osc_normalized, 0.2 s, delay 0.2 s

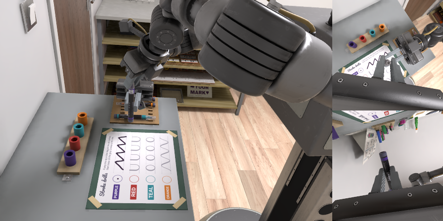R 552 -38 1030, 14 99 1, -99 14 0, 14. L 553 -34 1111, 33 -38 -86, -75 -66 0, 14. Base. Camera 573 623 1481, -15 -81 -57, -99 12 9

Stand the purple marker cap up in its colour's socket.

[-0.004, -0.027, -0.023, 0.000, 0.000, 0.000, 0.46, 0.000, 0.000, -0.019, 0.000, 0.000, 0.000, 1.00, 0.000, 0.000, 0.000]
